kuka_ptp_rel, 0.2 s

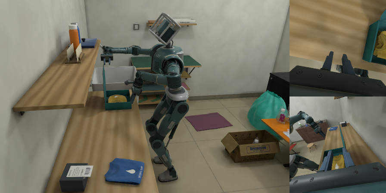R joints 80 54 -73 78 -31 71 -75, 530 -174 316, 0 94 -33, 100 0 0, 31. L joints 110 81 -118 140 -112 73 -118, 357 288 158, 34 0 -94, -1 -100 0, 28. Torso joints 406. Base. Camera 467 1747 866, -13 -90 -42, -99 14 0

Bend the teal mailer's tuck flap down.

R: PTP_REL {A1 -0.38, A2 -3.15, A3 0.73, A4 -4.45, A5 1.02, A6 1.03, A7 -1.34}
